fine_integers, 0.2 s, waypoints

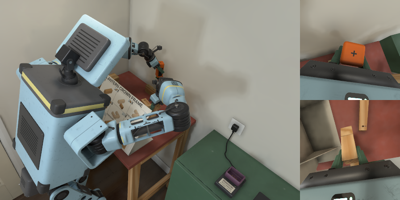R 512 -117 172, 0 25 -97, 100 -1 -1, 37. L 740 73 246, 57 -30 -77, -46 -89 0, 42. Base. Camera -239 -782 1072, 55 52 -65, 73 -67 8
51153,-11720,17188,-20934,-20693,-2626,3730,74026,7285,24642,27276,-6673,9894,4172,0,0,0

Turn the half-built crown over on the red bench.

51137,-10745,16620,-21763,-21512,-1147,2736,73962,7336,24736,27298,-6615,9977,3180,-55,20,3
